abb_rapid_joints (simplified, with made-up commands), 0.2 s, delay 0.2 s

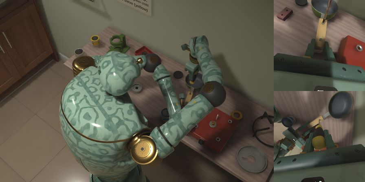R joints 121 5 -110 74 -92 96 -72, 514 1 219, 1 0 -100, 97 26 0, 28. L joints 90 -15 -115 87 102 -137 11, 457 -36 53, 67 44 -61, 55 -84 0, 25. Torso joints 328. Base. Camera -176 -598 1308, 31 51 -81, 83 -56 -4
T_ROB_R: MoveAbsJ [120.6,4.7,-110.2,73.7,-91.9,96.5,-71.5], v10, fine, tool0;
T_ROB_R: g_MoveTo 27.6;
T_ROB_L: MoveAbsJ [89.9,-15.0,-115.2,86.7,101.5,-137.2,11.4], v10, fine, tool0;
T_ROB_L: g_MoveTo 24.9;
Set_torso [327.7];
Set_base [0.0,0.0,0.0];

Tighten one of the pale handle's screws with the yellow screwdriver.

T_ROB_R: MoveAbsJ [120.5,4.5,-110.5,73.4,-91.7,96.0,-117.0], v10, fine, tool0;
T_ROB_R: g_MoveTo 0.4;
T_ROB_L: MoveAbsJ [89.9,-15.0,-115.2,86.6,101.4,-137.2,11.3], v10, fine, tool0;
T_ROB_L: g_MoveTo 0.2;
